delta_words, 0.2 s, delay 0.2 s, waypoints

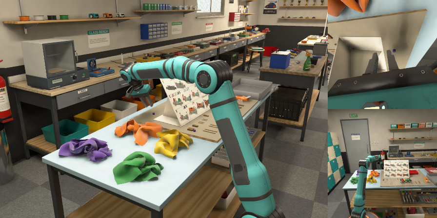R -86 514 1524, 42 88 22, -83 28 48, 25. Base. Camera 618, 0 33 94, 100 0 0

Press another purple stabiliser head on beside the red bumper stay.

R right 22 down 40 away 78 tipaway 18 cw 28 tipleft 3 B500500500
